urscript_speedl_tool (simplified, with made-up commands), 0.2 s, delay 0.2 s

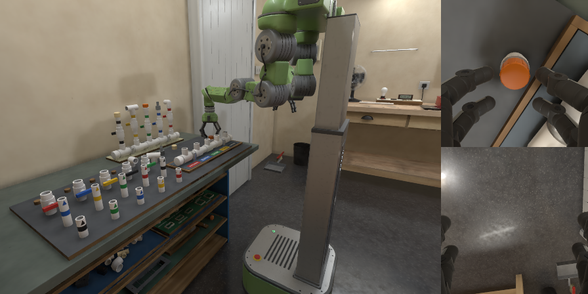R 452 253 1608, 0 100 0, -74 0 67, 126, tips 18 -74 147, 18 74 147, -18 74 147, -18 -74 147. L -65 360 1298, 0 100 0, 99 0 -13, 42, tips 19 29 147, 18 -29 146, -18 -29 147, -18 29 146. Base. Camera 417, 0 31 95, 100 2 0

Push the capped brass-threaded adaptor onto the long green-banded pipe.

right: speedl(in_tool([0.000, 0.000, 0.000, 0.00, 0.00, 0.00]), a=5)
right: rq_move(0)
right: set_thumb([0.000, 0.000, 0.000])
right: set_index([0.000, 0.000, 0.000])
right: set_middle([0.000, 0.000, 0.000])
right: set_ring([0.000, 0.000, 0.000])
left: speedl(in_tool([-0.001, 0.021, -0.001, 0.00, -0.01, -1.04]), a=5)
left: rq_move(169)
left: set_thumb([0.000, 0.000, 0.000])
left: set_index([0.000, 0.000, 0.000])
left: set_middle([0.000, 0.000, 0.000])
left: set_ring([0.000, 0.000, 0.000])
set_base([0.000, 0.000, 0.00])
